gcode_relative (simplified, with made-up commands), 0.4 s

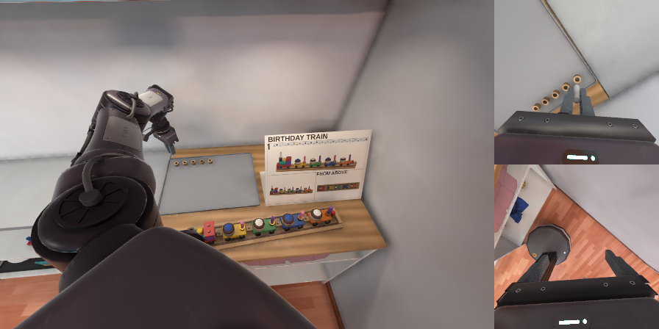R 264 -360 272, 0 0 -100, 0 -100 0, 110. L 343 744 106, 0 1 -100, -12 99 1, 11. Base. Head 42 48. Camera 112 55 720, 49 45 -75, 67 -74 0

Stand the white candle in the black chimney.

T1 G91 G1 X-0.4 Y0.0 Z0.1
T2 G91 G1 X-25.5 Y-56.9 Z28.7 A-0.4 B-0.1 C-6.8 S7.2
